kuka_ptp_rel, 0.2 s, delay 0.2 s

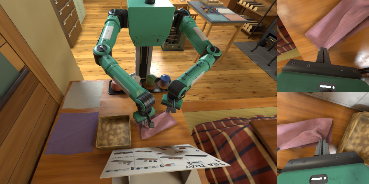R joints 83 13 -94 50 -92 81 -166, 771 -106 49, 2 1 -100, 40 -91 0, 2. L joints 78 16 -85 68 79 -86 26, 701 59 49, 1 -1 -100, -44 -90 0, 2. Torso joints 532. Base. Camera 1104 -180 725, -64 7 -76, 9 100 2

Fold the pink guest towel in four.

R: PTP_REL {A1 -0.21, A2 0.16, A3 -0.07, A4 0.26, A5 0.10, A6 0.16, A7 -0.17}
R: GRIP(2.6)
L: PTP_REL {A1 -0.30, A2 0.01, A3 -0.09, A4 0.36, A5 -0.23, A6 0.18, A7 0.38}
L: GRIP(4.0)
